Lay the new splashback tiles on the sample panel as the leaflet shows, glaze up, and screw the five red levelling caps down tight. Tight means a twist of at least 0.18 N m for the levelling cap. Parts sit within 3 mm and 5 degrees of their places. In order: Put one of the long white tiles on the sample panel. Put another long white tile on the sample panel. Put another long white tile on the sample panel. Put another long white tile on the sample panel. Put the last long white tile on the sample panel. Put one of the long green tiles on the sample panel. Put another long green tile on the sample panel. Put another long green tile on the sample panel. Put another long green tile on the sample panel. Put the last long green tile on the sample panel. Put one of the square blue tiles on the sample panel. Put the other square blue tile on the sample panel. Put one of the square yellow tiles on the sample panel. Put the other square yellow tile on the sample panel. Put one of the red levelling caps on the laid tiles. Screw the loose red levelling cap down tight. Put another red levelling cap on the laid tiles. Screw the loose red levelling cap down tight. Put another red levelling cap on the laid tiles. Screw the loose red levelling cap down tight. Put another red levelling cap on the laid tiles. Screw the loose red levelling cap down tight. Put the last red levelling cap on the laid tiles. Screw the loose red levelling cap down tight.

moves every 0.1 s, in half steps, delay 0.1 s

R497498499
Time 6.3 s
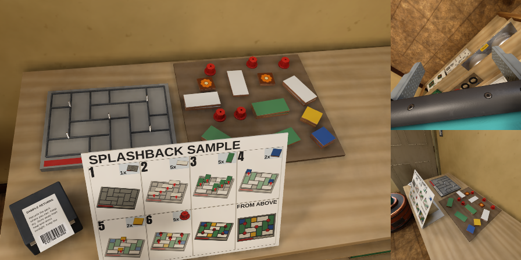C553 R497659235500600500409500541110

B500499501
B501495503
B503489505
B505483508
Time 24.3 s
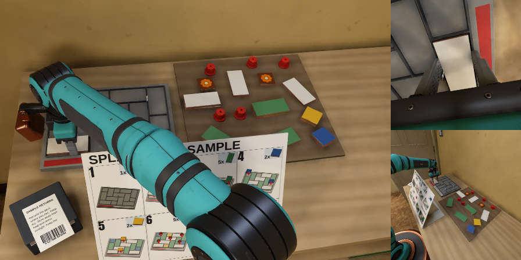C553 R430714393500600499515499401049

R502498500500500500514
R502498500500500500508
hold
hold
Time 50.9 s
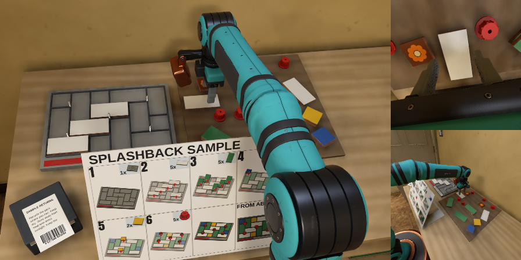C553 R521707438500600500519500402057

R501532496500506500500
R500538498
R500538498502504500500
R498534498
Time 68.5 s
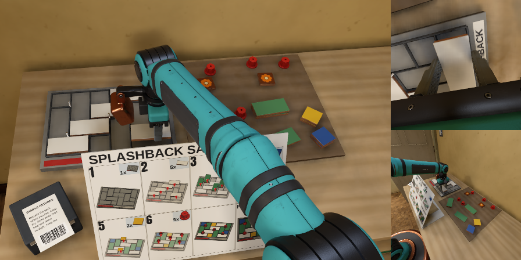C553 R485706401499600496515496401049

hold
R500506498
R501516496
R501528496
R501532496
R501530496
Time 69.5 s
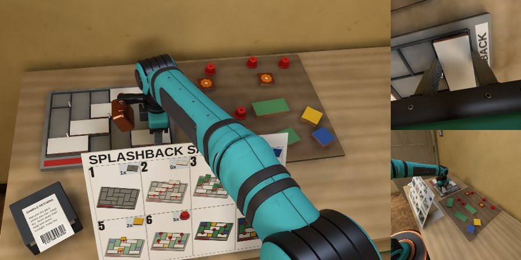C553 R485713401499600496515496401049

R502502500509500497500
hold
hold
hold
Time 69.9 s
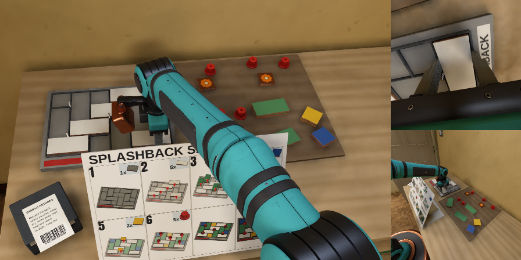C553 R485714401500600500515500401049

hold
R502498498500500500515
R502498498500500500508
hold
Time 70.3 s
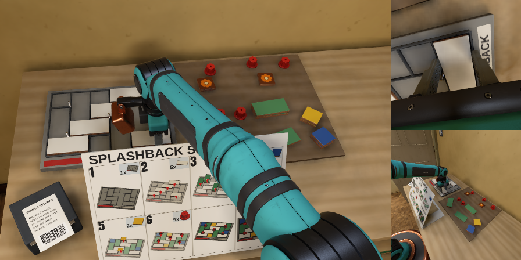C553 R485714401500600500515500401064

hold
hold
R500488498
R500474498
R506448499
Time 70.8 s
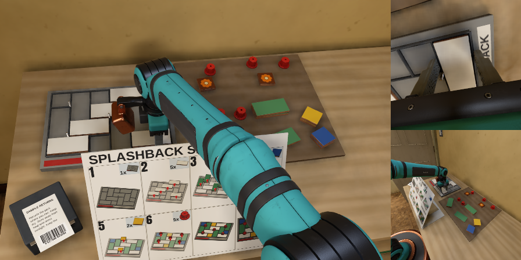C553 R485713401500600500515500401057

R518426501500498500500
R558420503500494500500
R603428504500490500500
R645448508500488500500
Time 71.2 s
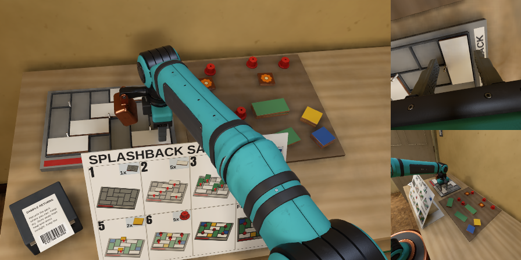C553 R492702401500600500518500402057

R669470508500486500500
R682486509500484500500
R686494510500482500500
R687496508500482498500
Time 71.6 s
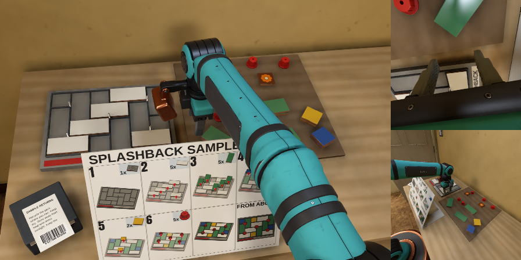C553 R518699403499600500526500403057

R688498508501482498500
R690498507501484498500
R690500510501484498500
R685504509501484498500
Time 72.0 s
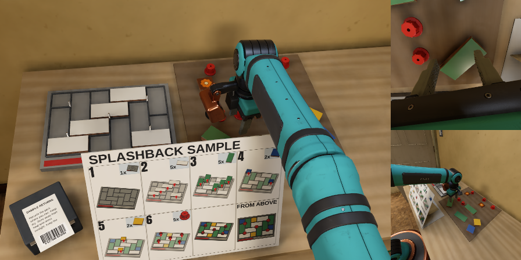C553 R547699405499600500534500406057

R676512507501484498500
R652524506501486496500
R622536503500488496500
R582540503
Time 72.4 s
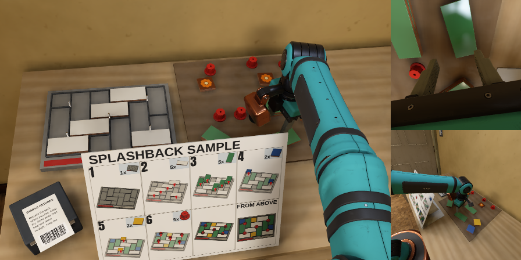C553 R571702406499600500542501409057

R548538502
hold
R508512497
hold
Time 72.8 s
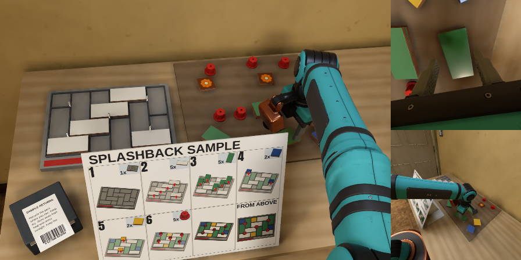C553 R577707407500600500543500410057

hold
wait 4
R496496498
hold
hold
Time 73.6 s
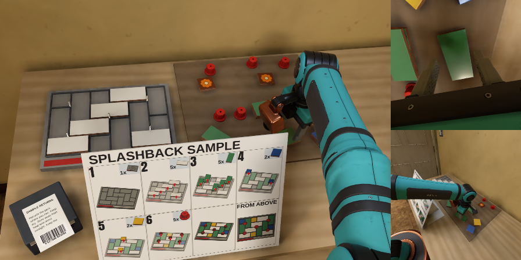C553 R577707406500600500543500410057

hold
R499498497
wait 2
R499508497
R502518496
R502532496502498501500
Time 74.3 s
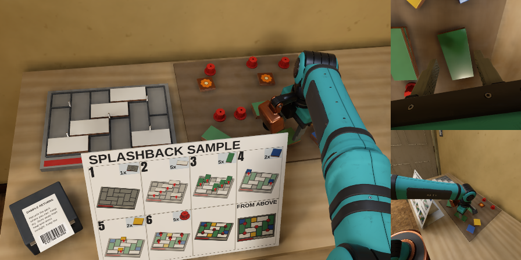C553 R577707406500600500543500410057

R502538496
R499540497
R498534499500500500500
R498526499
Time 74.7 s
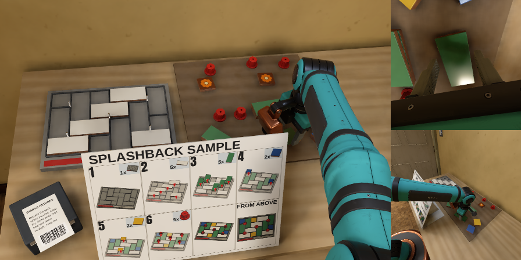C553 R578713406500600500544500410057

R499516497
hold
hold
hold
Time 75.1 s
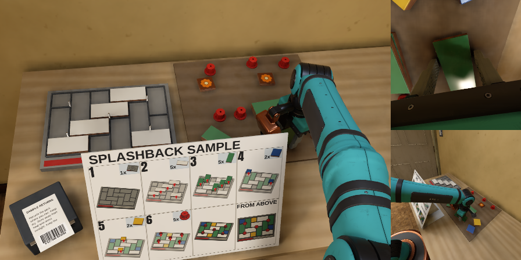C553 R578716406500600500544500410057

R498498499500500500483
hold
hold
hold
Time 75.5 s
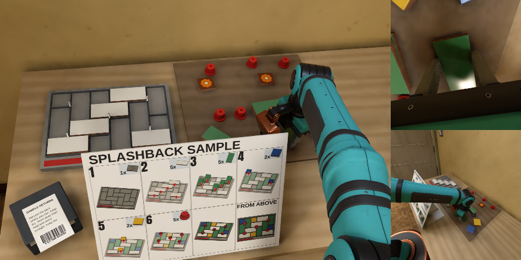C553 R577716406500600500544500410049

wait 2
R499484497
R499468497
R499448497
R499436497
R499436497
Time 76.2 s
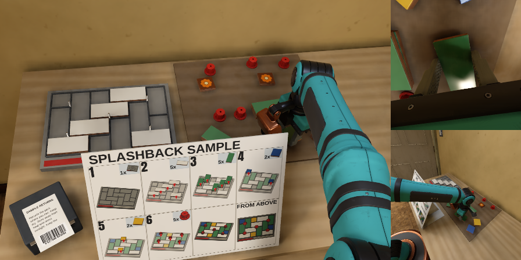C553 R577712406500600500544500410049

R499444497
R499462497
hold
hold
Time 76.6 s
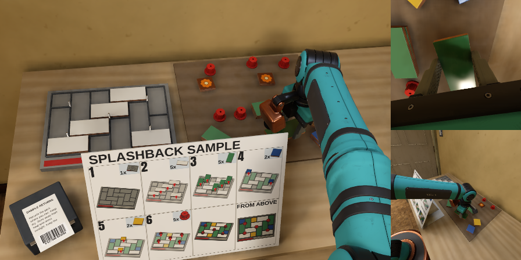C553 R577704406500600500544500410049

hold
hold
R494488499500498500500
R483480498500496500500
R457472501500490500500
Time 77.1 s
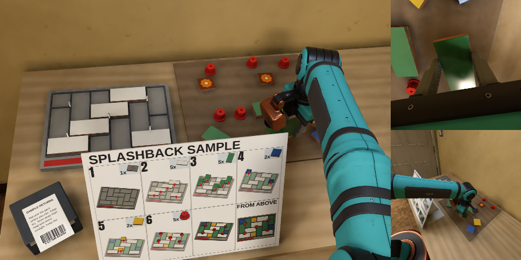C553 R577703406500600500544500410049

R426470501500484500500
R385474505502476501500
R354482506502468501500
R331488509501462503500
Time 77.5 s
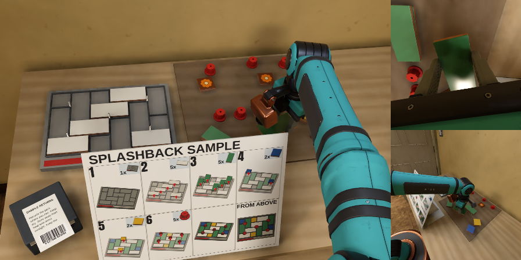C553 R566700407500600500552500414049

R318494507501458503500
R312496509500458503500
R307498507500458503500
R306496509500458503500
